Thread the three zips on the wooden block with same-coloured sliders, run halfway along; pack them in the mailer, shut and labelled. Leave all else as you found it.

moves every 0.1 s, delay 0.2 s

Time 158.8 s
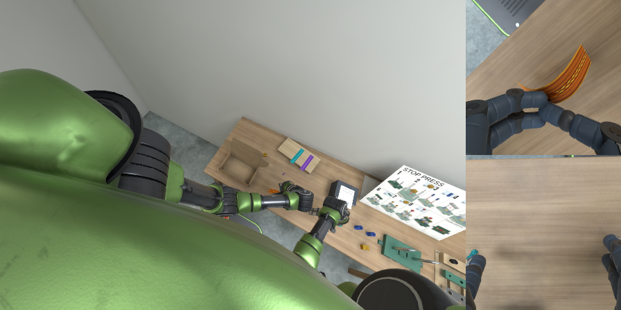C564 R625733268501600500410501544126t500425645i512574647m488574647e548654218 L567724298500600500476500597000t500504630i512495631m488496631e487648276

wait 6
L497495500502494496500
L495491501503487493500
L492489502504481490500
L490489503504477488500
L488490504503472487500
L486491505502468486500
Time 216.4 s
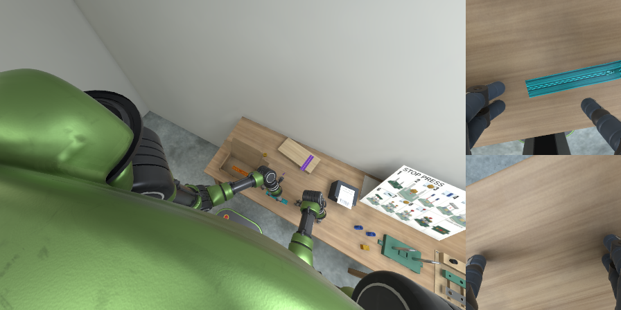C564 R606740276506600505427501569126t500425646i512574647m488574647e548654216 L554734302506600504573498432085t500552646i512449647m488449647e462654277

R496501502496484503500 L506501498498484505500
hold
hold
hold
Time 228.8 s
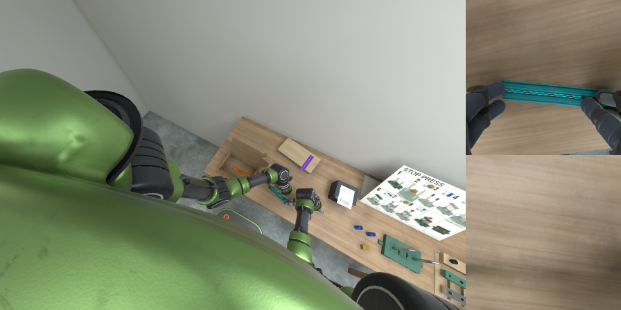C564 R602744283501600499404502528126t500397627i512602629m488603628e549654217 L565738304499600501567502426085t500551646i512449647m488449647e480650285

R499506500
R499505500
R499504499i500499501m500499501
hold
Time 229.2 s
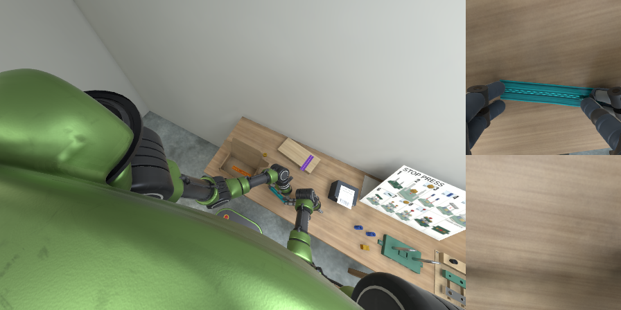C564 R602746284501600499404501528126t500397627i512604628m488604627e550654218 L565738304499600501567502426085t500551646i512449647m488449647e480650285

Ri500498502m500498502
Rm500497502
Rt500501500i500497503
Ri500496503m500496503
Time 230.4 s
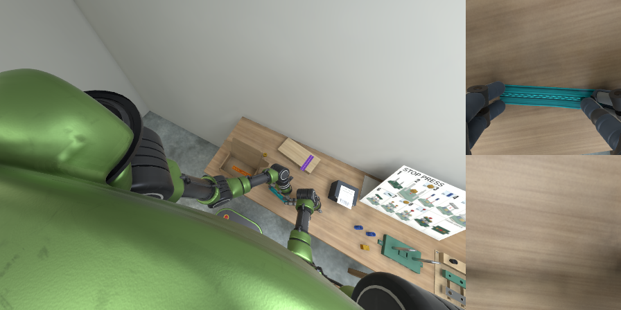C564 R602746284499600500404499528126t500399628i512601629m488602629e550654219 L566739304499600501567502426085t500551646i512449647m488449647e482650285

Ri500499501 L498501501t500501499
Rt500496496 L496501503
L494501504
Ri500499501 L493500505
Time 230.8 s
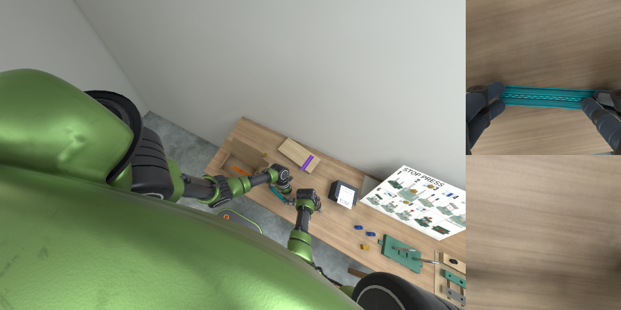C564 R602746284499600500404499528126t500399628i512602629m488602629e550654219 L566739305499600501566501425086t500552646i512449647m488449647e482650286

Rt500495496 L493500506
Rt500495495m500499501 L494500506
hold
Rt500501501 Lt500497501
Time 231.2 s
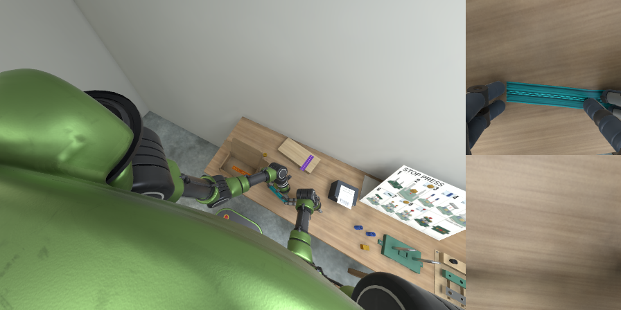C564 R602746284499600500404499528126t500396626i512603628m488602629e550654219 L564740307499600501566501425088t500554645i512449647m488449647e481650286

Rt500501500
Rt500499500m500497502
Ri500497502 Lt500496501
hold
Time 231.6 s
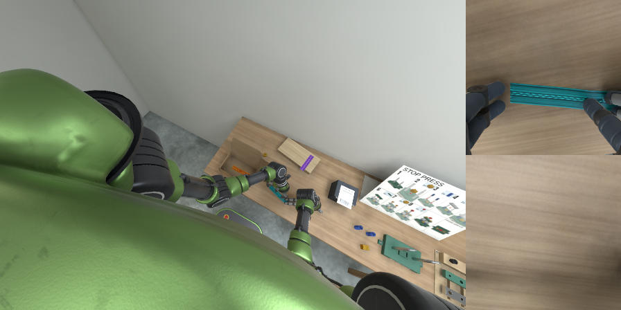C564 R602746284499600500404499528126t500398627i512603628m488603628e550654219 L563740307499600501566501425087t500554645i512449647m488449647e480650286

Rt500501500 L497500503
L496501505t500496500
L494501507
L493501507
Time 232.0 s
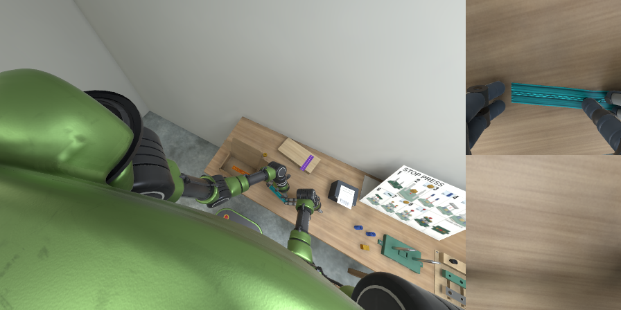C564 R602746284499600500404499528126t500396626i512602629m488602629e550654219 L563739308499600501566501425086t500553646i512449647m488449647e480650286

L492500508
L492500508
Rt500498498 L492500508
Rt500497498 L492501507
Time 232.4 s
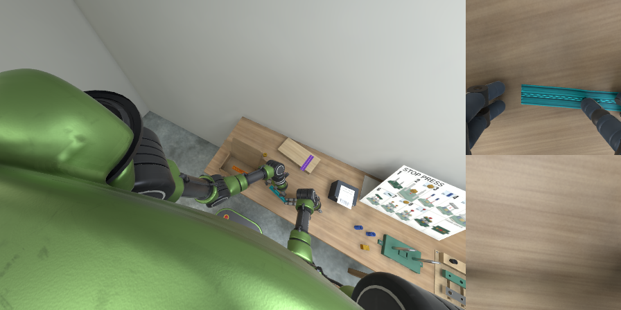C564 R602746284499600500404499528126t500399628i512602629m488602629e550654219 L561739310499600501566501425085t500552645i512449647m488449647e479650287

L494501505t500498500
Rt500498498i500499501
Rt500501500m500499501 L499499500
R500502498 L500497498
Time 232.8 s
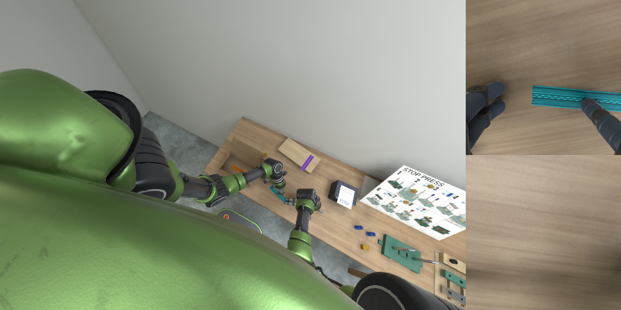C564 R602746284499600500404499528126t500396626i512602629m488602629e550654219 L559740313499600501566501425085t500551645i512449647m488449647e478650287

R500497498t500501501 L499492499
R500492496 L497488502
R507486489 L492484508t500500501
R515483482i500499500 L488483512t500502500
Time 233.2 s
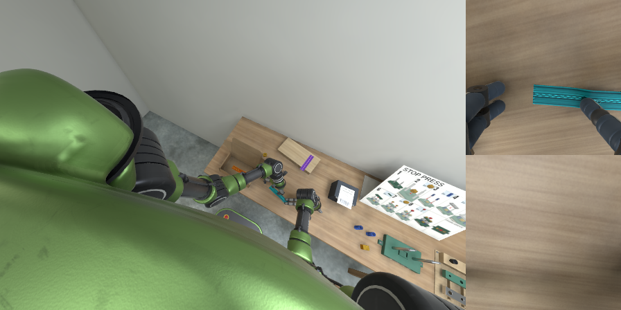C564 R602746284500600500404500528126t500398628i512603628m488603628e550654219 L559739312499600501566501425084t500551645i512449647m488449647e477651286

R514486483i500501500m500501500 L489487510
Ri500501499m500501499
Ri500501499
hold
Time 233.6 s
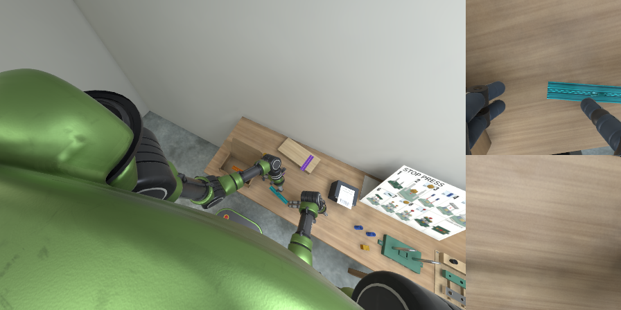C564 R606741279501600499404501528126t500397627i512602629m488602629e548654215 L556733316499600501566501425085t500552646i512449647m488449647e474652286

hold
hold
hold
R504496494499502501500t500505503i500495503m500495503 L500499499500508500500t500496500i500503500m500503500
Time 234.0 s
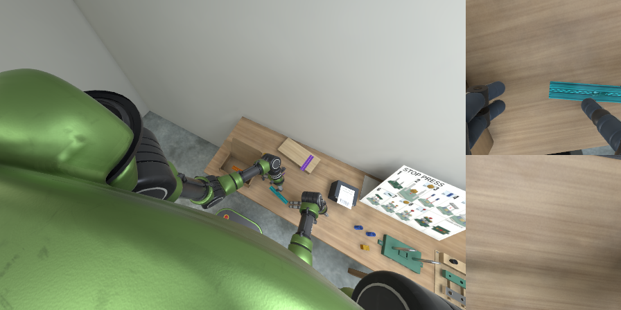C564 R606741279501600499404501529126t500397627i512601629m488602629e547654215 L555733316499600501566502425086t500552645i512449647m488449647e474652285

R508492487497505502500t500513509i500487508m500487508 L500498499500516500500t500488493i500511493m500511493
R511480479495510504500i500487509m500487509 L502497498500524500500i500511493
R510471471494514504500t500512509i500488508m500487508 L502498497500529500500t500487487i500513488m500513488
R510472461495519503500t500511508i500490507m500490507 L503498495499534500500t500487488i500512488m500513488
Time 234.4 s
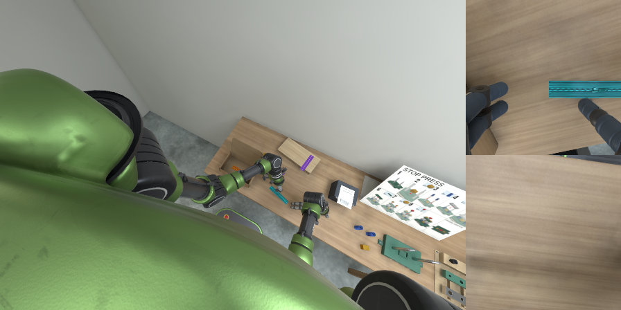C564 R608739276500600497405501532126t500404632i512594634m488595633e548654215 L556733316499600501558502419072t500545643i512456644m488456644e475651286

R511480451496523501500t500513508i500486508m500486508 L503498494499538501500t500488491i500512491m500512491
R512494448499524498500t500513507i500488507m500488507 L504498493499542501500t500489496i500511495m500510495
R512503452501524496500t500504502i500497501m500498501 L505498493499544501500t500491499i500509499m500509499
R510507462503521495500t500508503i500495502m500496502 L505499492499544501500t500493500m500506500
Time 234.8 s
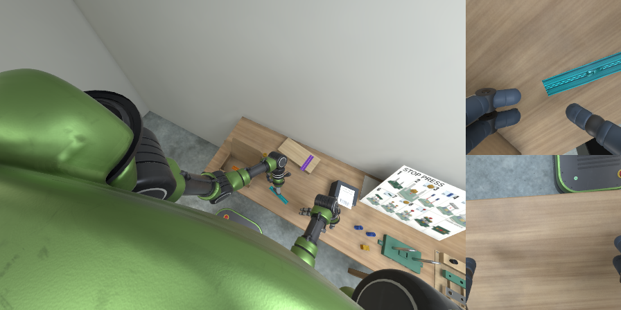C564 R612731263495600493414500552126t500418642i512581643m488581642e545654213 L557733314499600501522501402042t500530630i512471631m488471631e481649289

R507507473505518494500t500503502i500500501m500500501 L506499492499544500500t500496498i500503499m500503499
R504504485504512495500t500510504i500495502m500495502 L506500492499544500500t500497500i500503500m500503500
Rt500500501i500498502m500497502 L506500492500545500500t500495500i500505500m500505500
Ri500498501 L506500491500545501500i500505500m500505500
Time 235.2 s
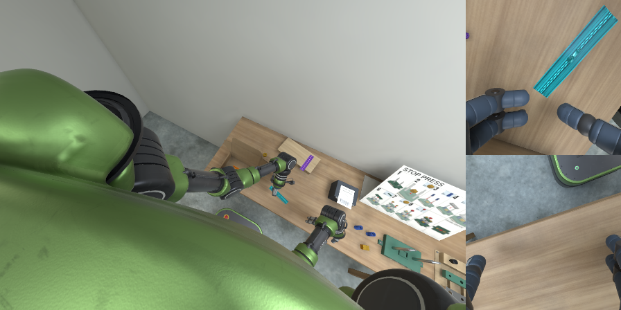C564 R616733251500600498429501571126t500426645i512576645m488577645e540653211 L559732312499600501471501404027t500522629i512478631m488478631e491645293

Rt500496499 L506500491500545501500t500499500i500501500m500501500
L506500491499545501500t500495497i500504498m500504498
L506501491499545500500t500499500i500502500m500502500
L506501491499544500500t500496499i500503499m500503499
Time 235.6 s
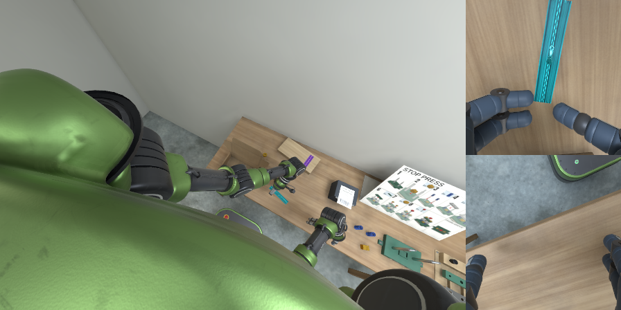C564 R616733250501600499432502573126t500425646i512574647m488574646e539653211 L561733310499600501427500432020t500518629i512482631m488482631e501640293

L505501491500544500500t500494497i500505498m500505498
R499499499 L506501492500545500500t500501501i500500501m500500501
L505502491500545500500i500499501m500499501
L506502492500545500500
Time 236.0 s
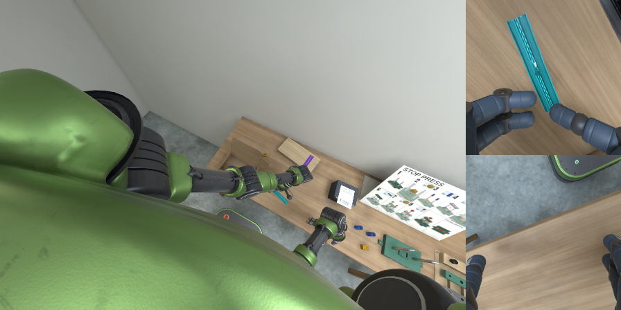C564 R616733250501600499432502573126t500425646i512574647m488574646e539653211 L563733307500600500403500477010t500513627i512486629m488486629e508636290

L506502491500545500500
L505502491500545500500
L505502491500544500500
L505502492500544500500
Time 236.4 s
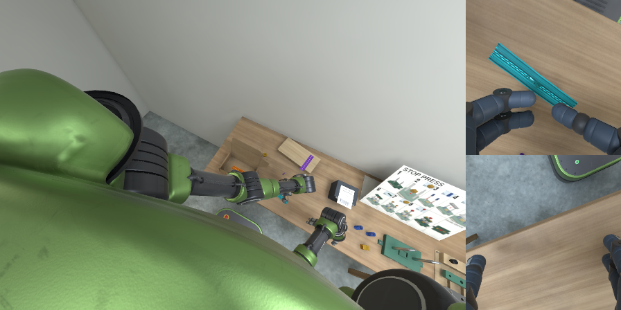C564 R616733250501600499432502573126t500425646i512574647m488574646e539653211 L566734304500600500404500530016t500517629i512484631m488484631e509636285

L505502492500545500500
L504503492500545500500
L505504492500545500500
L505504493500544500500
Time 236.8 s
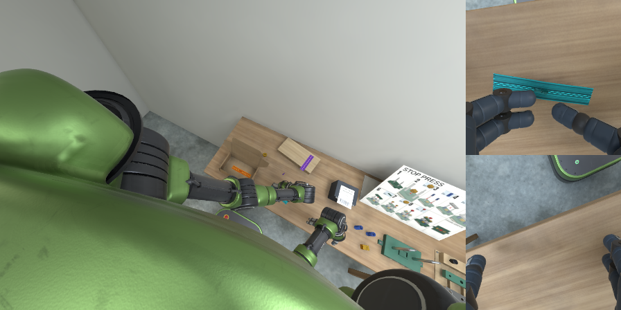C564 R616733250501600499432502573126t500425646i512574647m488574646e539653211 L568735302500600500432500573016t500517630i512484631m488484631e505639280

L504504494500543500500
L503504495500539499500
L502504496500534499500
L501504496500530499500
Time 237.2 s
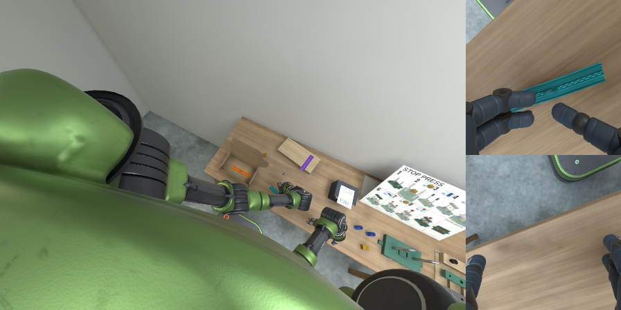C564 R616733250501600499432502573126t500425646i512574647m488574646e539653211 L570737300499600500477500597016t500517630i512484631m488484631e498644277

L500503497500526499500
L500502498500517499500
hold
hold
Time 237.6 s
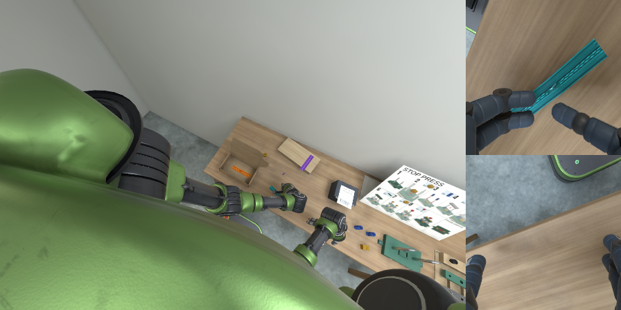C564 R616733250501600499432502573126t500425646i512574647m488574646e539653211 L571738298499600500511500599016t500517630i512484631m488484631e491647276

hold
hold
L499506502
L500513503
L500515503
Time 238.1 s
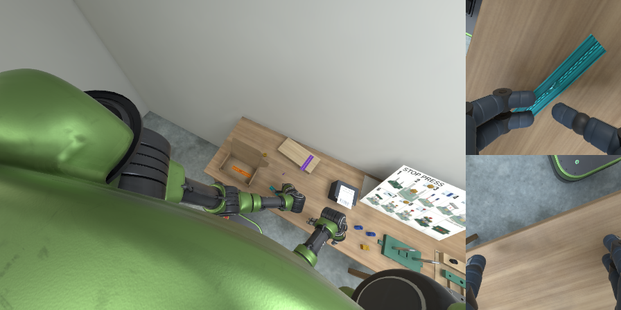C564 R616733250501600499432502573126t500425646i512574647m488574646e539653211 L571738298500600500515500599016t500517630i512484631m488484631e490647276

L500512501500499500500
L499508500
L499506500
hold
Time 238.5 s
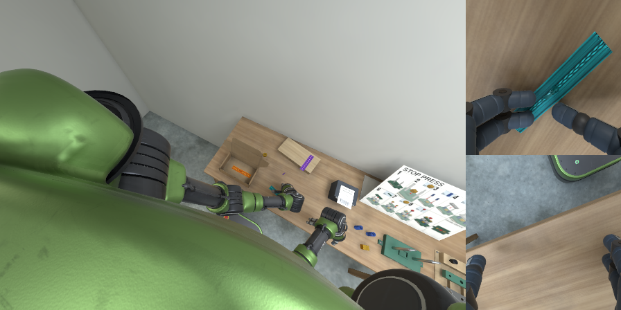C564 R616733250501600499432502573126t500425646i512574647m488574646e539653211 L571743299500600500515500599016t500517630i512484631m488484631e493646276

hold
hold
hold
Lt500495500i500505500m500505500
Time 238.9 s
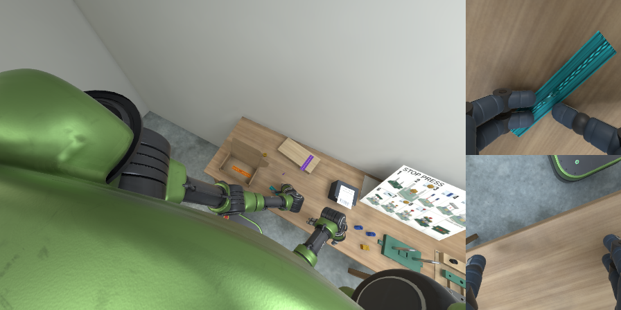C564 R616733250501600499432502573126t500425646i512574647m488574646e539653211 L571744299500600500514500599016t500517630i512484631m488484631e494645277

hold
Lt500495500i500505500m500505500
Lt500495500i500505500m500505500
Lt500495500i500505500m500505500
Lt500495500i500505500m500505500
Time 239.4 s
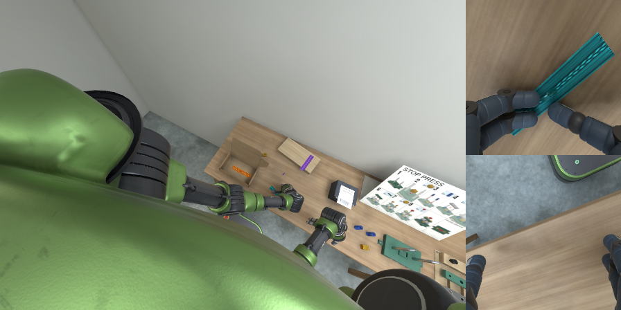C564 R616733250501600499432502573126t500425646i512574647m488574646e539653211 L571744299500600500514500599008t500513630i512488631m488488631e494645277

Lt500495500i500505500m500505500
Lt500495500i500505500m500505500
Lt500495500i500505500m500505500
Lt500495500i500501500m500505500
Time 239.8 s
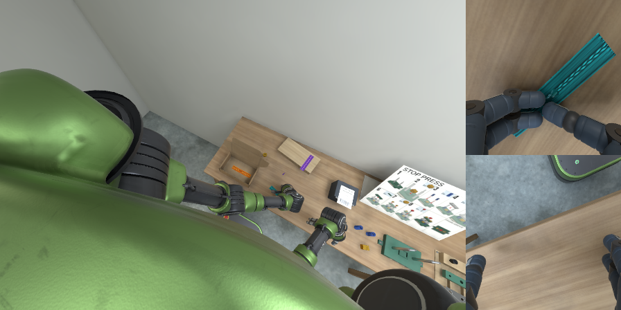C564 R616733250501600499432502573126t500425646i512574647m488574646e539653211 L571744299500600500514500599000t500507630i512493631m488493631e494645277

L498499499t500495497i500505497m500503498
L498496499t500491494i500508495m500506496
L499488499t500488491i500512493m500509494
L500476500
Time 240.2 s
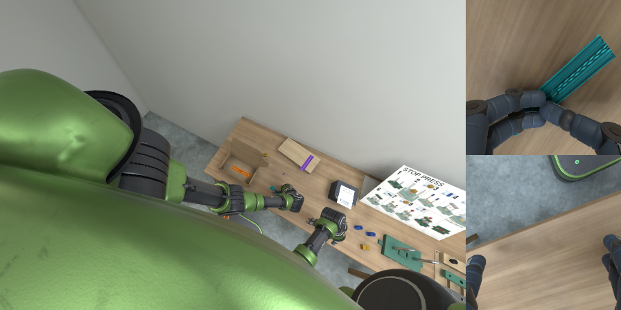C564 R616733250501600499432502573126t500425646i512574647m488574646e539653211 L571744299500600500514500599000t500505631i512494632m488497632e494645277

L499468500
L498463500
L499462500
L499462499
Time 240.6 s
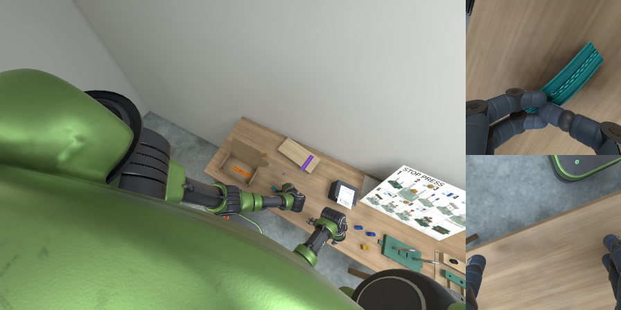C564 R616733250501600499432502573126t500425646i512574647m488574646e539653211 L571738299500600500514500599000t500504630i512494632m488498630e490647276

L499469499
L499480499
L499491500
hold
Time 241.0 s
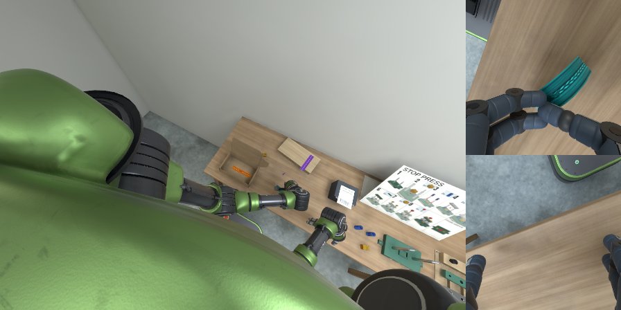C564 R616733250501600499432502573126t500425646i512574647m488574646e539653211 L571726299500600500514500599000t500503629i512494632m488498630e485649276

hold
hold
hold
hold
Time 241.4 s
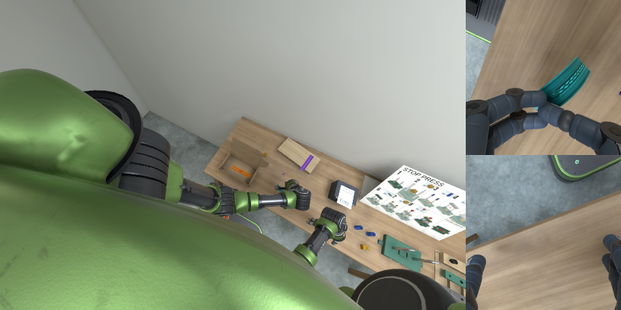C564 R616733250501600499432502573126t500425646i512574647m488574646e539653211 L571724299500600500514500599000t500503629i512494632m488498630e485649276

hold
hold
hold
hold
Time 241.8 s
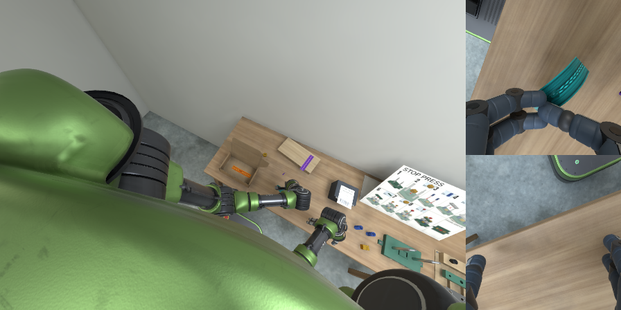C564 R616733250501600499432502573126t500425646i512574647m488574646e539653211 L571724299500600500514500599000t500503629i512494632m488498630e485649276

L497496500502494496500
L494492501504487493500
L491490503505480490500
L488489504505476489500
L485489507505472488500
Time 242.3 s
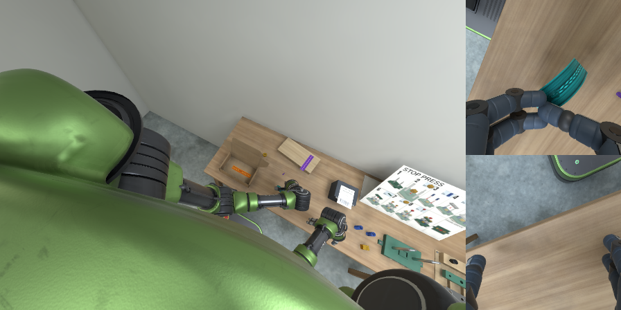C564 R616733250501600499432502573126t500425646i512574647m488574646e539653211 L571723299503600501509498600000t500503629i512494632m488498630e483650276

L481489508503467487500
L479488510502464486500
L477488511500462486500
L477488512499461485500
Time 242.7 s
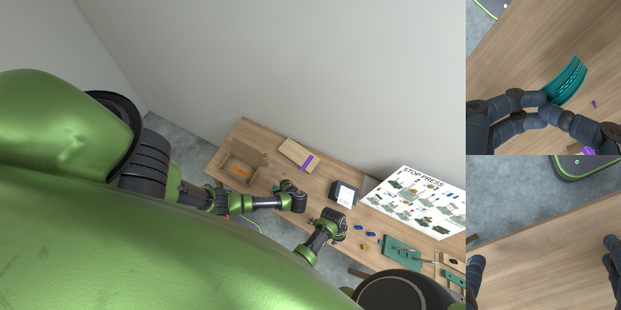C564 R616733250501600499432502573126t500425646i512574647m488574646e539653211 L567719302515598510477494597000t500503629i512494632m488498630e478651275

L476489512497461485500
L476489512495461485500
L476489511494461485500
L476488511493461485500
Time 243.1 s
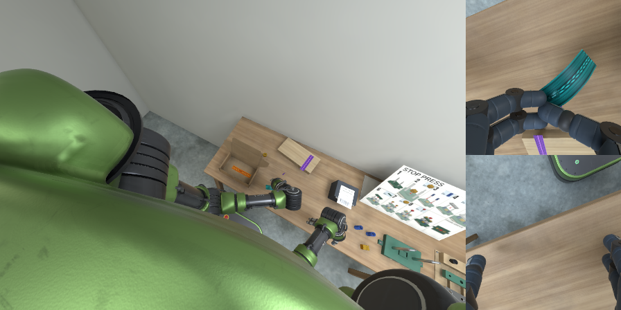C564 R616733250501600499432502573126t500425646i512574647m488574646e539653211 L560715306526595518437503577000t500503629i512494632m488498630e471653275

L476488511492461484500
L476488512491462484500
L476488512490462484500
L476488512489463485500
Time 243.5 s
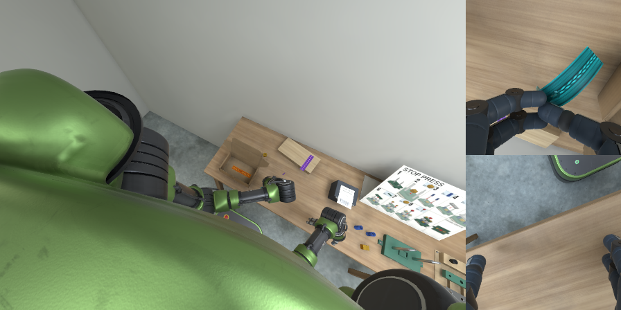C564 R616733250501600499432502573126t500425646i512574647m488574646e539653211 L553712310533591524411521541000t500503629i512494632m488498630e464654275

L476487512488463485500
L476487512488463485500
L476488513487463485500
L475489514486463485500
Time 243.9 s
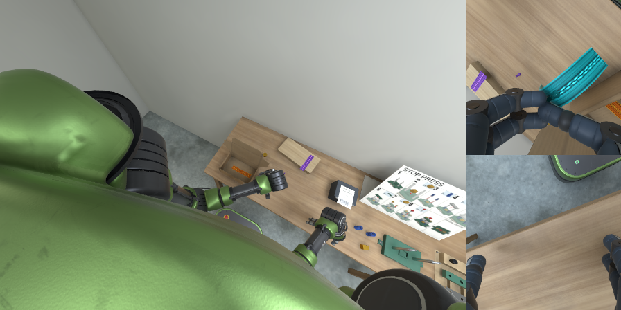C564 R616733250501600499432502573126t500425646i512574647m488574646e539653211 L546708314538588528408539503000t500503629i512494632m488498630e457654275

L474489515486463485500
L471491516485463486500
L469492518485463487500
L467495520484463488500
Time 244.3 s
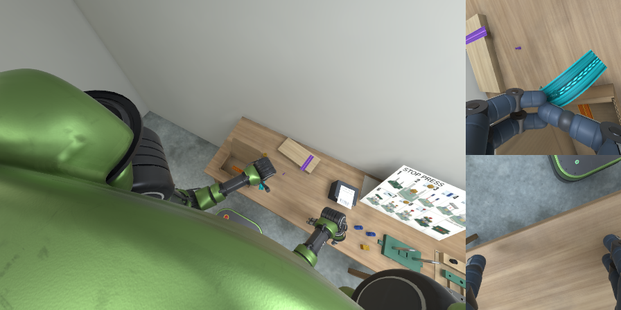C564 R616733250501600499432502573126t500425646i512574647m488574646e539653211 L537704319540586532428551453000t500503629i512494632m488498630e450654272

L464497523483463490500
L461501526483463492500
L459505529483462494500
L459509529483463497500
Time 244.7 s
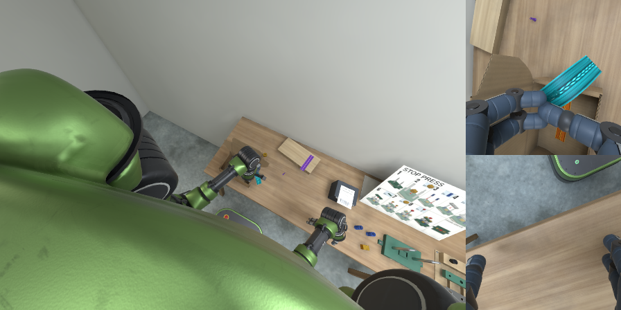C564 R616733250501600499432502573126t500425646i512574647m488574646e540653211 L527702326538586533463547420000t500503629i512494632m488498630e446654267

L460512529484464499500
L466513525485468501500
L473513520487471503500
L481511514489475505500
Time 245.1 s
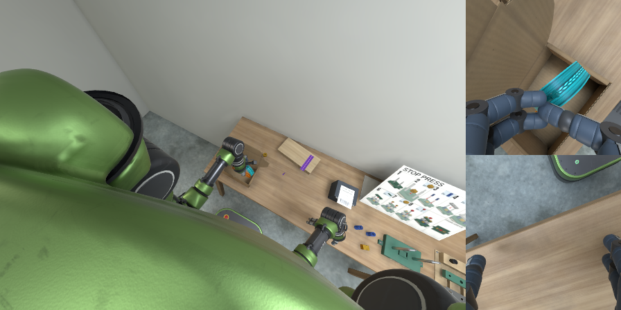C564 R616733250501600499432502573126t500425646i512574647m488574646e540653211 L513704336529591530504530405000t500503629i512494632m488498630e448654264

L488510509491478505500
L493507504494485504500
hold
hold
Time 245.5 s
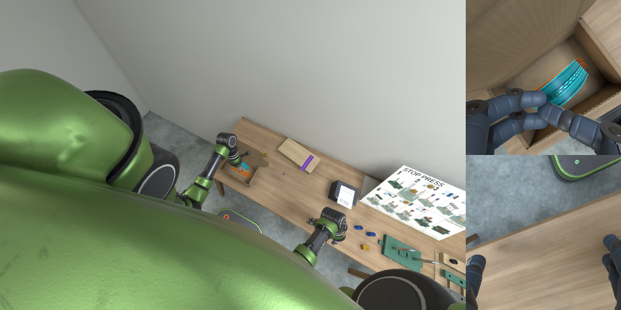C564 R616733250501600499432502573126t500425646i512574647m488574646e540653211 L505709341517596523533517407000t500503629i512494632m488498630e451654267

hold
hold
hold
hold
